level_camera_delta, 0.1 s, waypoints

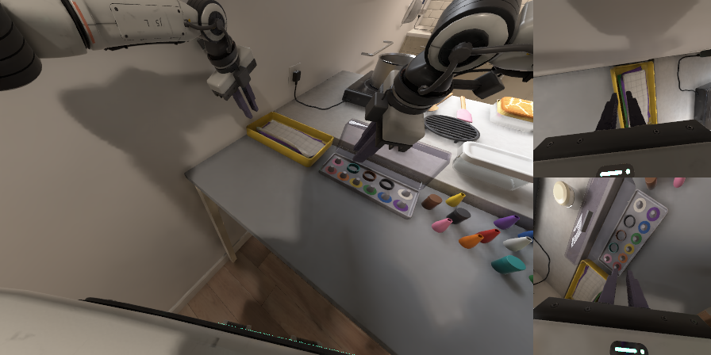R 226 278 333, 4 94 35, -24 35 -90, 20. L -50 284 548, 26 90 35, 59 -44 68, 20. Base. Head 10 48. Camera 425, 0 74 67, 100 0 0

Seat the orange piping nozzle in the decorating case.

R531504479495484498504 L500501500501500499500 B500500500 E499497
